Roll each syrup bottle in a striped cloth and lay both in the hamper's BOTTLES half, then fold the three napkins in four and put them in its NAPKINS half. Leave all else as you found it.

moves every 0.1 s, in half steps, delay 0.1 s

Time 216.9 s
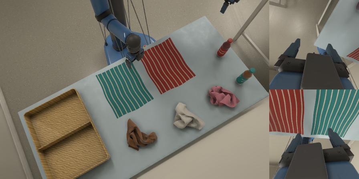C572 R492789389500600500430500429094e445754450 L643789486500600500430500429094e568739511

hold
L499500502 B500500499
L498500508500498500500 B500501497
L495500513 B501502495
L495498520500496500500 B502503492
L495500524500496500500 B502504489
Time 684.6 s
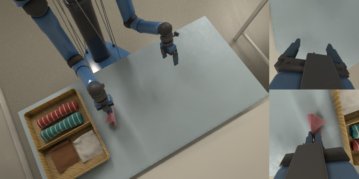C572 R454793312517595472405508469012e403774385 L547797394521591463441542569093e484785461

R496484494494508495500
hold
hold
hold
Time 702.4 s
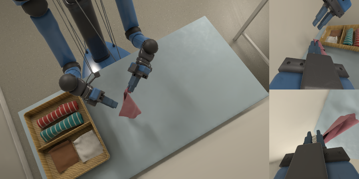C572 R472731305579553470450585519023e403763366 L487734324458526413429550549001e489773429

R490502502500500500505 L506486501496494485500
R490502502 L506488501496494485500
R489502504 L506488501496494485500
R488506505496498500500 L511490501494492481500
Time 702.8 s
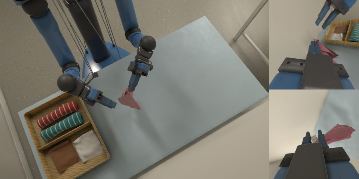C572 R469731305579553470451585518028e402764367 L489731324465528411433560545001e488772428

R490512506488494501500 L514492503494492477500
R489516508484492501500 L516492504495490475500
R487518512482492500500 L518490505495490475500
R486520511479490501500 L519492503493490474500
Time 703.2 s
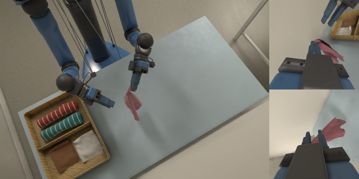C572 R467734307581550469450586508028e399767370 L492729325477529407442572538001e487772428

R486522511478488500500 L521492504493488474500
R487526513476488499500 L522492505494488472500
R486528515475488501500 L522492505492488471500
R486528515475488501500 L522492505492488471500
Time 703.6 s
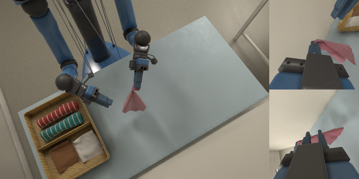C572 R464740310583544468450586489028e395773376 L497727325490528405456585530001e486773428

R486530515475488501500 L522492505492488471500
R487530516475488501500 L522492505492488471500
R488530514473488500500 L522492505494488472500
R488530514473488500500 L522492505494488472500
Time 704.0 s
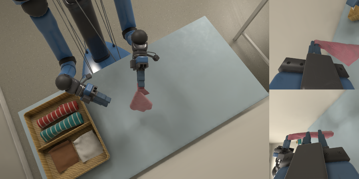C572 R461747313587537467452580465028e388779387 L502726326506523403475595521001e483775431

R489530512475488501500 L521492504492490471500
R492530512478488500500 L517494502492490471500
R494528513478488500500 L516494504494488472500
R496526512478490500500 L514496503503488472500
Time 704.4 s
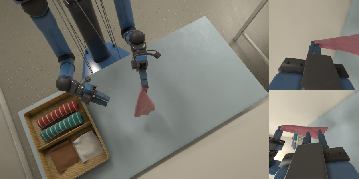C572 R459754316590532469456572446028e385782395 L507724327519515403495599515001e481776433

R502526510479490501500 L513500502513488475500
R505528512481490502500 L513502502516488477500
R505528512481490502500 L513502502516488477500
R507526513480490499500 L513500502516490477500
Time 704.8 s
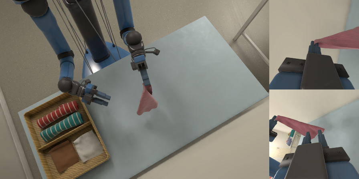C572 R459759318591528471460564434028e383784399 L509724327529520406510597524001e480775431

R509526513480492499500 L513500502517490475500
R511526514482492500500 L512500504517488475500
R512526515481490502500 L512500504516488477500
R514528516481490502500 L511500501516488477500
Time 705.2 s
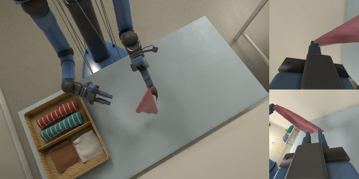C572 R462766321594524474465552422028e382785405 L512725328542526413526588539001e478773427

R514528516482492500500 L513500502517488475500
R514526516482492500500 L512500504517490475500
R514526516482490500500 L512500504517490475500
R516526517479490501500 L510498503516488477500
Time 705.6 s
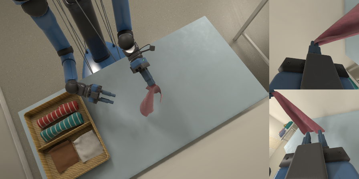C572 R465771324595521477470542414028e381786408 L515725328553527420537578551001e477772425

R519526516479492501500 L508498502516488477500
R519526516482492500500 L508498502517488475500
R517528515482490500500 L510498503516488477500
R516526517482490500500 L510498503516490477500
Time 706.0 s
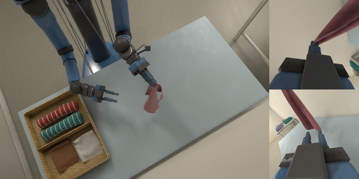C572 R469777328597517481476528407028e380786410 L517724329565526428545563564001e474770422

R519526516482492500500 L507498504516490477500
R520526514482492500500 L505498503514488476500
R520526514482490500500 L505496503514488476500
R523526512481492502500 L502498501516490477500
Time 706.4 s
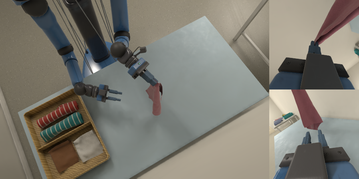C572 R473783331598515485483515403028e380786411 L518724329575522437549546574001e472769421

R529528508483492503500 L500500500516490477500
R529526505484492501500 L502500501515490479500
R524520505487494500500 L500500500512492481500
R514510503493496501500 L500500500508496488500
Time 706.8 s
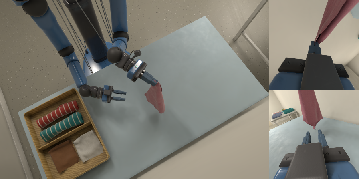C572 R479789333598514489489502401028e382786409 L519724329582516445549529582001e470769420

L499498502502498496500
L499498502
L500500500500500500500
L500500500
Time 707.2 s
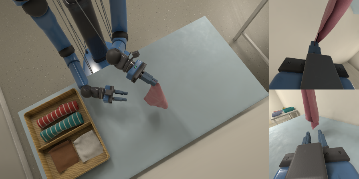C572 R480790333599514490490500400028e383786408 L518724329584514447549526583001e469769420

hold
hold
hold
hold
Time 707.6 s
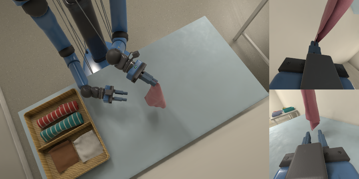C572 R480790333599514490490500400028e383786409 L519724329583514447549525583001e469769420

hold
hold
hold
hold
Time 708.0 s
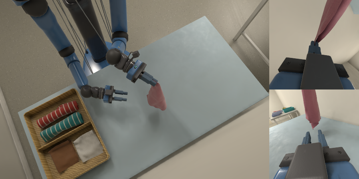C572 R480790333599514490490500400028e383786409 L519724329583514447549526583001e469769420

hold
hold
hold
hold
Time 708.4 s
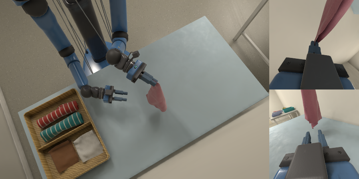C572 R480790333599514490490500400028e383786409 L519724329583514447549526583001e469769420

hold
hold
hold
hold
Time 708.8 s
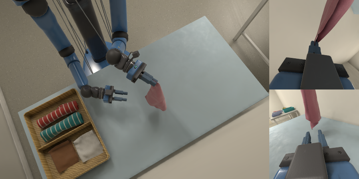C572 R480790333599514490490500400028e383786409 L519724329583514447549526583001e469769420

hold
hold
hold
hold
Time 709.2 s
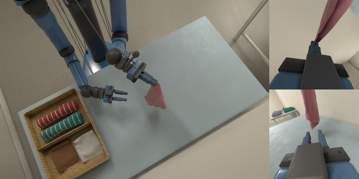C572 R480790333599514490490500400028e383786409 L519724329583514447549526583001e469769420

hold
hold
hold
hold
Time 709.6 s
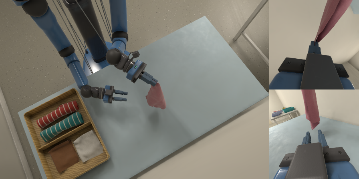C572 R480790333599514490490500400028e383786409 L519724329583514447549526583001e469769420

hold
hold
hold
hold
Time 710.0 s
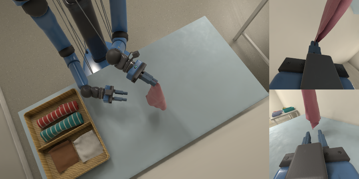C572 R480790333599514490490500400028e383786409 L519724329583514447549526583001e469769420

hold
hold
hold
hold
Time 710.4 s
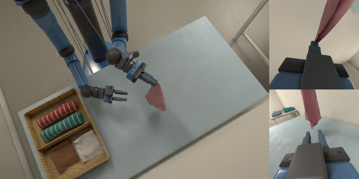C572 R480790333599514490490500400028e383786409 L519724329583514447549526583001e469769420

hold
hold
hold
hold
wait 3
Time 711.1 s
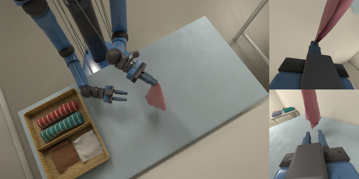C572 R480790333599514490490500400028e383786409 L519724329583514447549526583001e469769420

hold
hold
hold
hold
R501500498498502499500 L500500500500496500500
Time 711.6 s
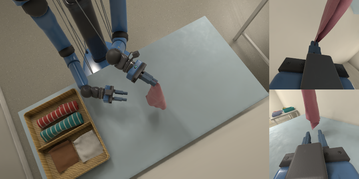C572 R480790333599514490490500400028e383786409 L519724329583514447549526583001e469769420

R504500497498506499500 L498500499500492500500
R505500498501508498500 L496498498500490500500
R506500496501508498497 L495498497500490500500
R507500495500508500497 L496500496500488500500
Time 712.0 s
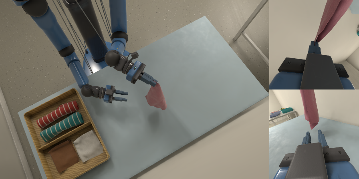C572 R481790333598513487487500401028e382786410 L518724329586514451545526586001e469768419

R510502494500510500500 L496500496500486500500
R510502494498512499500 L494500495500486500500
R510502494498512499500 L494498495500486500500
R512500495501510498500 L494500495502484501500
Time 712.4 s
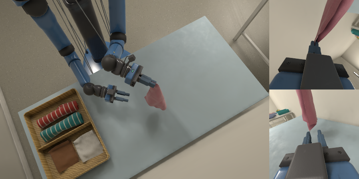C572 R483790331597513478478499402025e382786411 L517724328591514461535526590001e466764414

R512500495501510498500 L492498494500484500500
R513502493498512499500 L492500494500484500500
R513504493500512500500 L491500496500484500500
R510502494501512498500 L491498496500486500500
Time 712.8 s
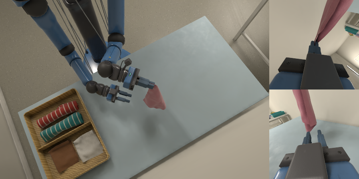C572 R485791330595512471471499404025e383786412 L516724326595514471525525593001e465760410

R510500494499512497497 L494498495500486500500
R510502494500512500500 L494500495500486500500
R509502496500510500500 L493500496500486500500
R509500496498508499500 L495498497500488500500
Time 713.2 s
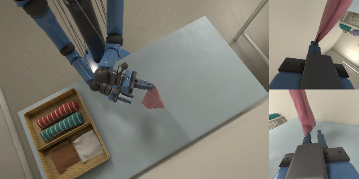C572 R488791328592511463462500407025e383786412 L514724325597514481515526596001e463755406

R506500496498508499500 L495498497499488502500
R504498496501508498500 L496500498500490500500
R504500497501506498500 L496500500500492500500
R503500499500504500500 L497500501
